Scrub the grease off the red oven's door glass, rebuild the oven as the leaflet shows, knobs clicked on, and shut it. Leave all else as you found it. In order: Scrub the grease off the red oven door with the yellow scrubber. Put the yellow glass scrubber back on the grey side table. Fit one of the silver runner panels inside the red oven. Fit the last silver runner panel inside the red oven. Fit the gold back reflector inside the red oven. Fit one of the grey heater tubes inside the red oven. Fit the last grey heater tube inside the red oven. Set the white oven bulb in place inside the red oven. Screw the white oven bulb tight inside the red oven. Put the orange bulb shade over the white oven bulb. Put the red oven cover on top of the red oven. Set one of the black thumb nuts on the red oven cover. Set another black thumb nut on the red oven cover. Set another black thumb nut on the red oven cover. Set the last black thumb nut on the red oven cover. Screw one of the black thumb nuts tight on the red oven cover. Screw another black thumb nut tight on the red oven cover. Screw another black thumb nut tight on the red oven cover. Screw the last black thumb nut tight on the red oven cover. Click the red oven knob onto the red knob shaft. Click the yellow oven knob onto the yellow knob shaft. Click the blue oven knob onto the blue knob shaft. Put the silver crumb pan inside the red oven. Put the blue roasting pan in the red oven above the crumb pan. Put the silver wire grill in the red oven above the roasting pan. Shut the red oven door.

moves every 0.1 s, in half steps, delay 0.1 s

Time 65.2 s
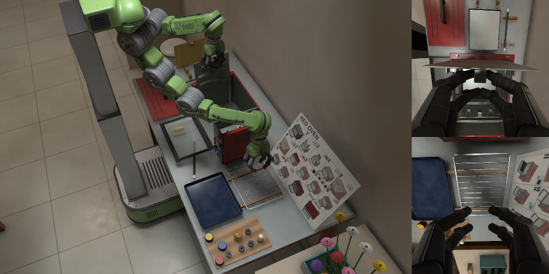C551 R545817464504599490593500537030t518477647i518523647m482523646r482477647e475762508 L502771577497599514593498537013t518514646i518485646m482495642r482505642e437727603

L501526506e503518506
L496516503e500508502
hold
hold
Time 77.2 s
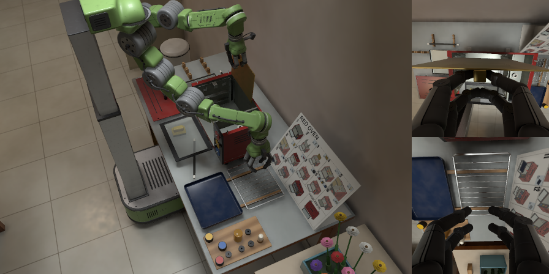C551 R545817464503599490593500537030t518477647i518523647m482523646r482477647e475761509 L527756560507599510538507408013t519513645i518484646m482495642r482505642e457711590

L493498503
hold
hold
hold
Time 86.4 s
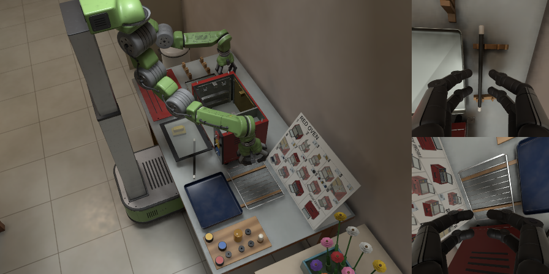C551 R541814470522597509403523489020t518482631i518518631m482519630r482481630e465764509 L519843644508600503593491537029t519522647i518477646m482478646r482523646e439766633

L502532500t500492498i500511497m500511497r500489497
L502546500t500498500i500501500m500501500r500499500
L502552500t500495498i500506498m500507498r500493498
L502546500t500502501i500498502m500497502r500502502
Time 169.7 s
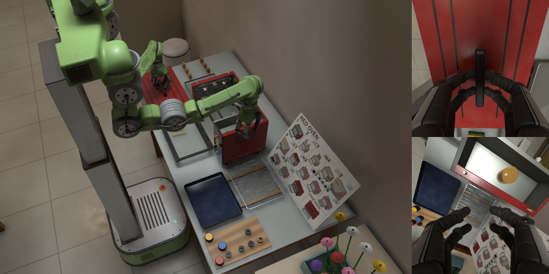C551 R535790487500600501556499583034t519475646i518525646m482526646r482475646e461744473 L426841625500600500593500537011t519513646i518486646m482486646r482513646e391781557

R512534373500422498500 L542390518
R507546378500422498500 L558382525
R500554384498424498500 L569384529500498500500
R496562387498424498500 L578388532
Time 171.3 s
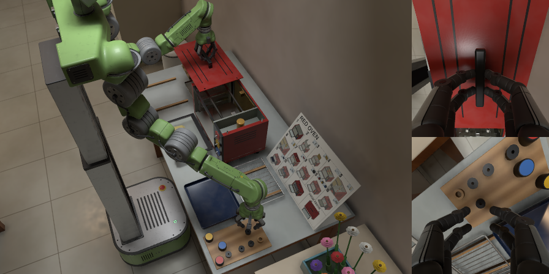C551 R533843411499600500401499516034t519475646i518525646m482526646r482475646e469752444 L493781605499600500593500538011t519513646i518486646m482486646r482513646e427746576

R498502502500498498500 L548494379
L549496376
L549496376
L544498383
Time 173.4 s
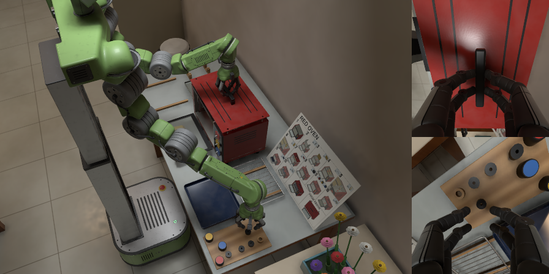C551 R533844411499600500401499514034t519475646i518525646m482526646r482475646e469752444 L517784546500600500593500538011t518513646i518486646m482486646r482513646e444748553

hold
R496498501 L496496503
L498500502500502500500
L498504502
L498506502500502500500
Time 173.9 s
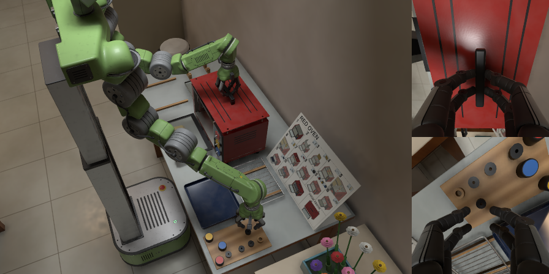C551 R533844412499600500401499514034t519475646i518525646m482526646r482475646e469752444 L517784546500600500593500537011t518513646i518486646m482486646r482513646e444749553

L499504504e502498502
L496504503e502496502
Re504500499 L496506501e498496500
L496508501e502500500
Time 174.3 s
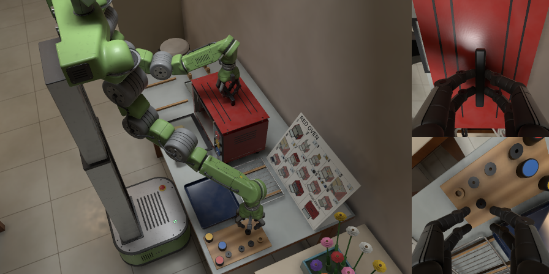C551 R533844412499600500401499514034t519475646i518525646m482526646r482475646e469752444 L517787547500600500593500536011t518513646i518486646m482486646r482513646e444749553

L496506501
L496506499
L498504498
L498504500t500472485i500539475m500538474r500464479
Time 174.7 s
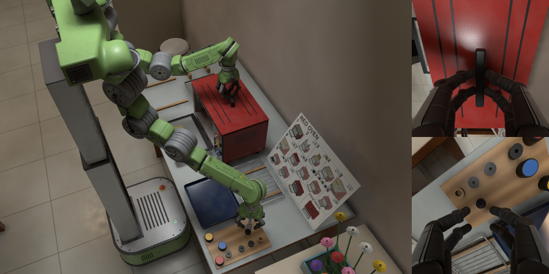C551 R533844412499600500401499514034t519475646i518525646m482526646r482475646e469753444 L517789547500600500593500536011t518513646i518486646m482486646r482513646e443750553

L496504501
L496506501
L496504501
hold
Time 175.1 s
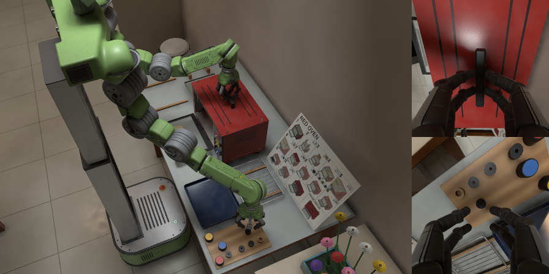C551 R533844412499600500401499514034t519475646i518525646m482526646r482475646e469753444 L517791547500600500593500536011t518513647i518486646m482486646r482513646e443751553

hold
R498512502500510500500 Lt500473485i500538476m500537475r500465479
R499528504500520498500
R497542505500524498500
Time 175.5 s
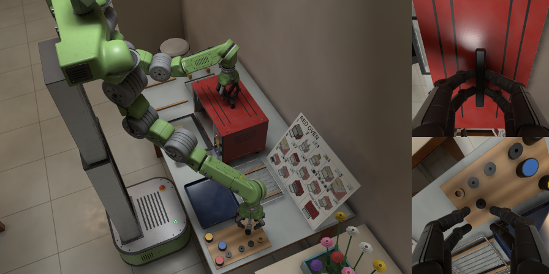C551 R533845412499600500401499517034t519475646i518525646m482526646r482475646e469753444 L517791547500600500593500536011t518513647i518486646m482486646r482514646e443751553

R496548503500520498500
R498542502500512498500
R498530500e510516498
R498514500e504514499 Le502494500
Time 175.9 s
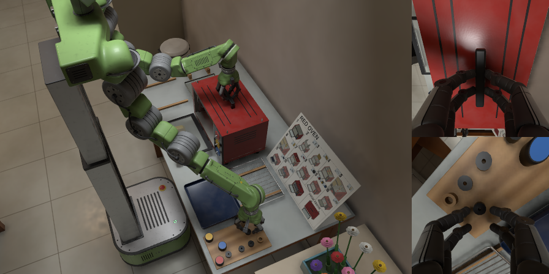C551 R533855412500600500405500531034t519475646i518525646m482526646r482475646e471756443 L517791547500600500593500536011t519513646i518486646m482486646r482514646e443751553

Re502506502
R498496500
hold
L496494501i500539475m500538474r500464479
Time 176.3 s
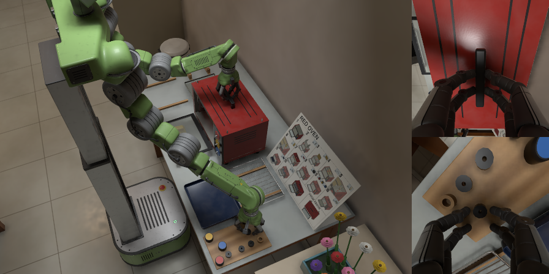C551 R533857412500600500405500531034t519475646i518525646m482526646r482475646e471758443 L517791547500600500593500536011t519513646i518486646m482486646r482514646e443751553

hold
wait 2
R498496502500502500500t500501500i500499500r500501500 L498496500t500476488i500534480m500534479r500468483
R500498502t500506500i500494500m500494500r500507500 L498500500t500490496i500516494m500515494r500486495
Rt500508500i500493500m500492500 Lt500501500i500500501m500500501r500500501
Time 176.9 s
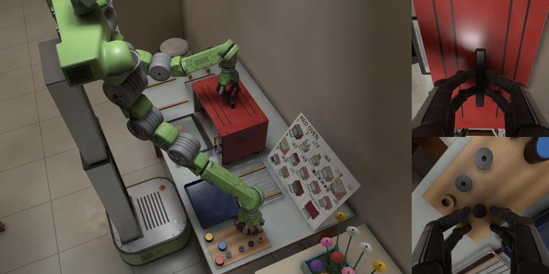C551 R533857412500600500405500531034t519475646i518525646m482526646r482475646e471758443 L517791547500600500593500536011t519513647i518486646m482486646r482514646e443751553

Rt500503499i500495499m500495499r500505499 Lt500501500i500499500m500499500r500501500
Rt500501500i500499500m500500501r500501500 Lt500501499i500499499m500499499r500501499
Rt500499500i500501500m500496500r500504500 L496496501t500501499i500499499m500499499r500501499
Rt500499501m500497501 L496476503t500504500i500496500m500496500r500504500
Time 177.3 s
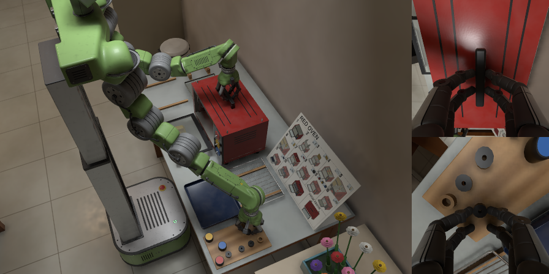C551 R533857412500600500405500532023t519480646i518519646m482520646r482481646e472757443 L517791547500600500593500536016t519516647i518483647m482484646r482516647e443751553

Rm500495500e502502500 L493456507500496500500t500510500i500490500m500490500r500510500e501464504
Rt500504499i500494499m500496499r500504499 L478446535500482500500t500508500i500492500m500492500r500508500
R496492501t500509497i500487496m500490496r500510496 L462448565500466500500i500495500m500495500
R496474501t500513496i500482494m500485494r500515494 L447466594500450500500i500499500
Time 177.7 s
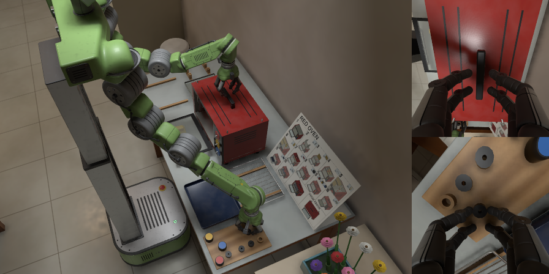C551 R533857412500600500405500532023t519480647i518519646m482516646r482485646e472758443 L516784549500600500591500541032t519524647i518476647m482476646r482523646e442745554

R496454503i500484494m500488495 L438484612500440500500
R494436513t500512496 L434492621500436502500
R493426526500502500500 L434492621500434502500
R493418546500506500500 L434494619500434502500
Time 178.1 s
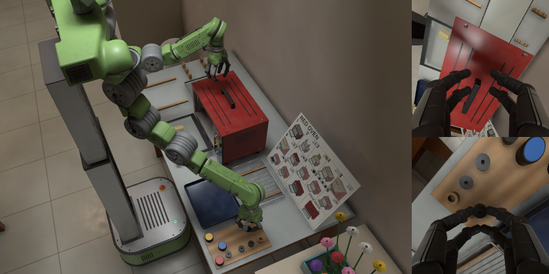C551 R533849413501600500405501532019t519482646i518517646m482507643r482494642e468757445 L504779571501600500567500574034t519525646i518475647m482475646r482525646e432744563

R491412569500510502500 L434494619500434502500
R490406584500510502500 L434494619500434502500
R491404587500510502500 L434492619502436502500
R489404590500512502500 L437492614502440500500
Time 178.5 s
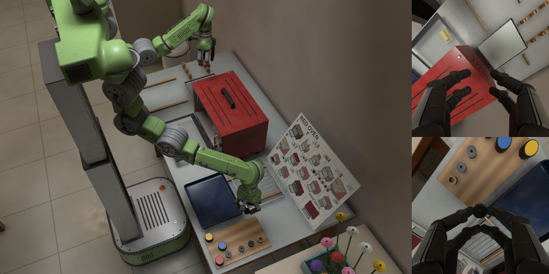C551 R532830426501600500407501537019t519482646i518517646m482507643r482494642e459756453 L491777596500600499525501597034t519525646i518475647m482475646r482525646e424743570

R489404592500512502500 L443494603502444500500
R489406592502512502500 L456496576500458502500
R489408592502512502500e496486513 L471496550500472502500e493484518
R488414594502512502500e500500512 L486498523502486500500e497488507
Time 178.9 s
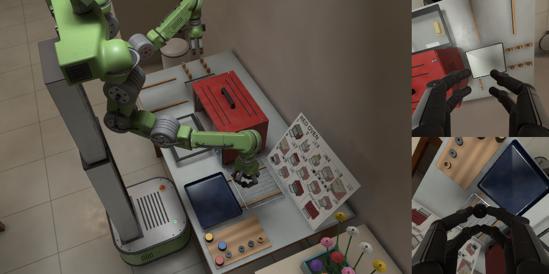C551 R530810445501600499411501545019t519482646i518517646m482507643r482494642e454751460 L480776618500600499486501599034t519525646i518475647m482475646r482525646e420742577

R485418599500512502500 L495498505
R482428605500512502500 L498498498
R479436612502512502500
R474452619502512502500
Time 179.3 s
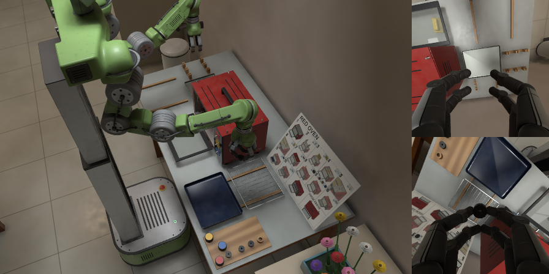C551 R527793466501600499415501553019t519482646i518517646m482507643r482494642e452749466 L478776621501600500479500598034t519525646i518475647m482475646r482525646e419740578

R471470622502512502500
R468490616502512502500
R469506604502510502500
R474516576500508502500
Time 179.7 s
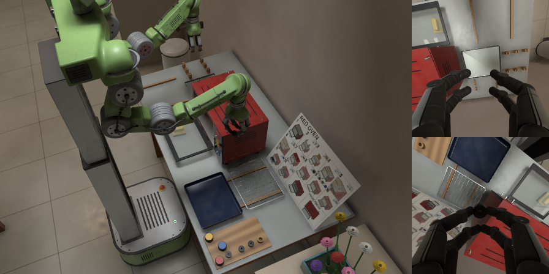C551 R522786491501600499420501560019t519482646i518517646m482507643r482494642e451747472 L478776621500600500480500598034t519525646i518475647m482475646r482525646e419740578

R481516547500506500500
R490510520
hold
hold
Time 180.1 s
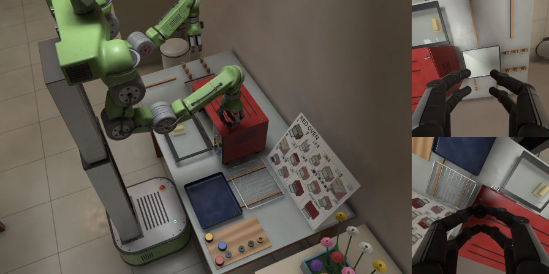C551 R518789503500600499423501563019t519482646i518517646m482507643r482494642e450750475 L478776621500600500480500598034t519525646i518475647m482475646r482525646e419740578

R498498498
hold
hold
R498500498
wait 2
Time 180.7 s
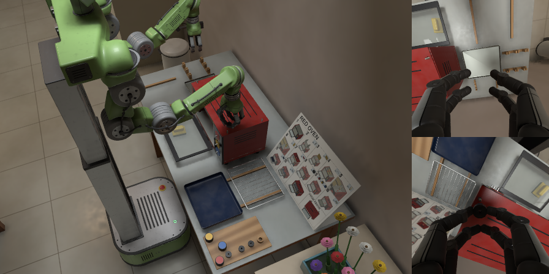C551 R518789503500600499423501563019t519482646i518517646m482507643r482494642e450750475 L478776621500600500480500598034t519525646i518475647m482475646r482525646e419740578

hold
R497502496
R495506495
R493508493502500500500
R493506493
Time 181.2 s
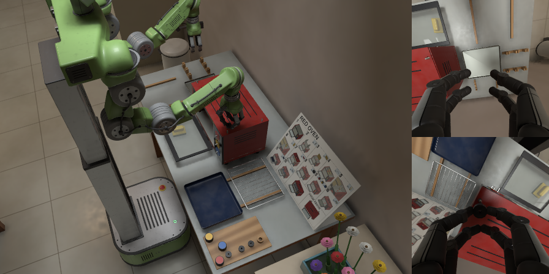C551 R518790503500600500423500563019t519482646i518517646m482507643r482494642e450750475 L478776621500600500480500598034t519525646i518475647m482475646r482525646e419740578

R492506491
R492508491
R495510495
R495510497
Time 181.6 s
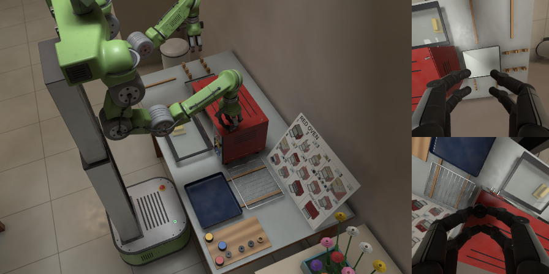C551 R517792501500600500423500563019t519482646i518517646m482507643r482494642e448752474 L478776621501600500480500598034t519525646i518475647m482475646r482525646e419740578

R497510496
R498510498
R498508498
R498508498
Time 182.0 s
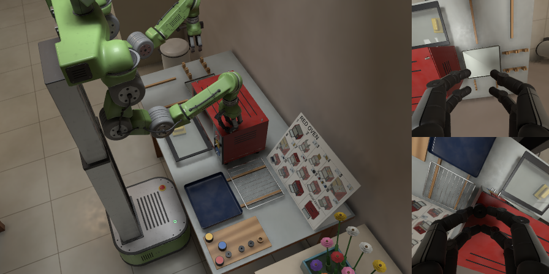C551 R516794501500600500423500563019t519482646i518517646m482507643r482494642e448753473 L478776621500600500480500598034t519525646i518475647m482475646r482525646e420740578

R498510498
R498510498
hold
hold
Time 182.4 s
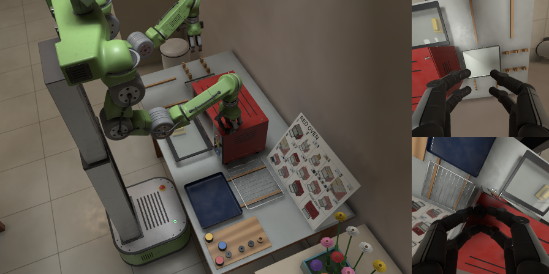C551 R516796501500600500423500563019t519482646i518517646m482507643r482494642e447755473 L478776621500600500480500598034t519525646i518475647m482475646r482525646e419740578

R498500498
hold
Rt500509497i500487496m500495498r500504498
Rt500504499i500495499m500498500r500502500
R498498498t500499500i500501500m500501500r500499500
Rt500499500i500501500m500501500r500499500
Rt500498500i500502500m500502500r500498500
Rt500498500i500502500m500502500r500498500
Rt500495500i500505500m500507501r500493501
Rt500494500i500506500m500513502r500487502
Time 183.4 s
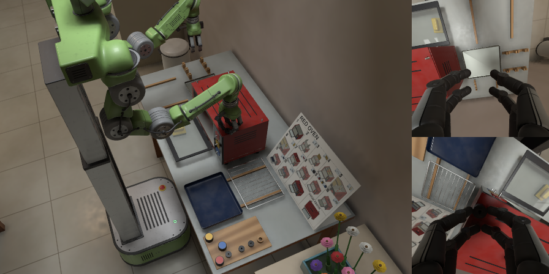C551 R516796501500600500423500563024t519479647i518520646m482509643r482492643e447755473 L478776621500600500480500598034t519525646i518475647m482475646r482525646e419740578

Rt500497500i500504501m500513503r500486503
Ri500502500m500510502r500489502
Ri500501500m500506501
Rr500497501
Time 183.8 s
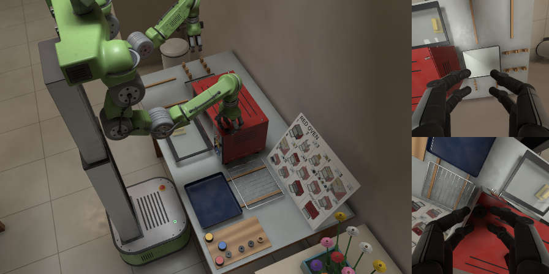C551 R516796501500600500423500563034t519475647i518525647m482522646r482478646e447755473 L478776621500600500480500598034t519525646i518475647m482475646r482525646e419740578

Rr500498501
R498498498
R498496498
R499478496
R500460492500498502500
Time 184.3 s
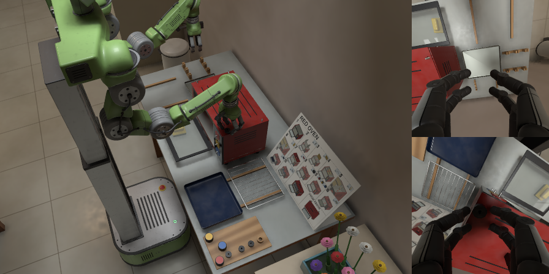C551 R516796501500600500423500563035t519475647i518525646m482525646r482475647e447755473 L478776621501600500480500598034t519525646i518475647m482475646r482525646e419740578

R511462461500486502500
R524474426500472500500
R533490396500462500500
R536504383500458500500
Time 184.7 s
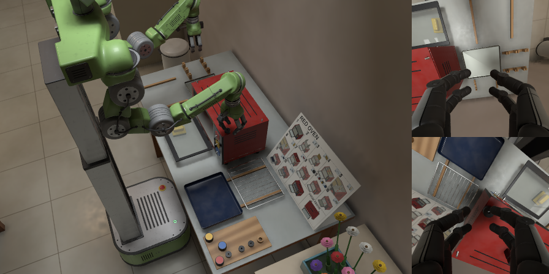C551 R519789493500600500417499555035t519475647i518525646m482525646r482475647e449749472 L478776621501600500480500598034t519525646i518475647m482475646r482525646e419740578

R535518377500454500500
R529528378500452498500
R521538378498452498500
R515546379498454498500
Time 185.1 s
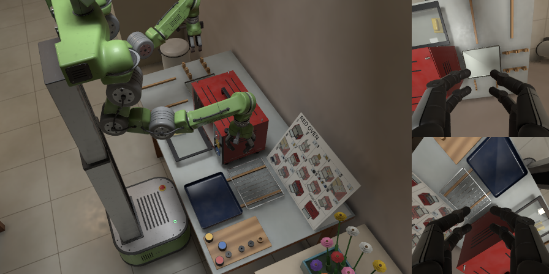C551 R526792468499600501403499525035t519475647i518525646m482525646r482475647e451747466 L478776621501600500480500598034t519525646i518475647m482475646r482525646e419740578

R510554384498454498500
R508558386498454498500
R506562387498454498500
R502564387500454498500
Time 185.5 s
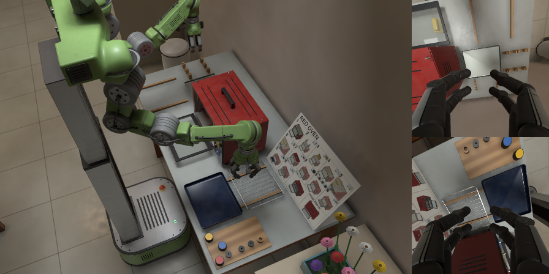C551 R529803443499600501400499491035t519475647i518525646m482525646r482475647e455749459 L478776621501600500480500598034t519525646i518475647m482475646r482525646e419740578

R502566387500454498500
R503566389498454498500
R504570393497454496500
R502576398497452496500
